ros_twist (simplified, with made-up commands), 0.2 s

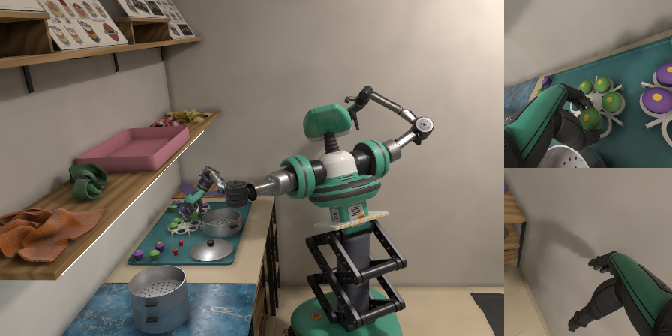R 418 -325 344, 1 0 -100, 100 0 1, 96, tips 15 -12 123, 21 106 124, 4 106 125, -13 107 122, -28 104 102. L 395 612 63, 0 0 -100, 2 -100 0, 34, tips 15 -21 124, 24 -70 125, 6 -70 125, -10 -42 56, -22 -42 51. Base. Camera -1439 1052 885, 88 -36 -31, -41 -91 -8

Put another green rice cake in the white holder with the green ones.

right_twist: {linear: {x: 0.000, y: 0.000, z: 0.000}, angular: {x: 0.00, y: 0.00, z: 0.00}}
right_gripper: {position: 0.096}
right_thumb: {thumb_x: 0.000, thumb_y: 0.000, thumb_z: 0.000}
right_index: {index_x: 0.000, index_y: 0.000, index_z: 0.000}
right_middle: {middle_x: 0.000, middle_y: 0.000, middle_z: 0.000}
right_ring: {ring_x: 0.000, ring_y: 0.000, ring_z: 0.000}
right_little: {little_x: 0.000, little_y: 0.000, little_z: 0.000}
left_twist: {linear: {x: 0.001, y: -0.006, z: -0.056}, angular: {x: 0.00, y: 0.00, z: 0.00}}
left_gripper: {position: 0.019}
left_thumb: {thumb_x: 0.000, thumb_y: 0.000, thumb_z: 0.000}
left_index: {index_x: 0.000, index_y: 0.000, index_z: 0.000}
left_middle: {middle_x: 0.000, middle_y: 0.000, middle_z: 0.000}
left_ring: {ring_x: 0.000, ring_y: 0.000, ring_z: 0.000}
left_little: {little_x: 0.000, little_y: 0.000, little_z: 0.000}
cmd_vel: {linear: {x: 0.000, y: 0.000}, angular: {z: 0.00}}
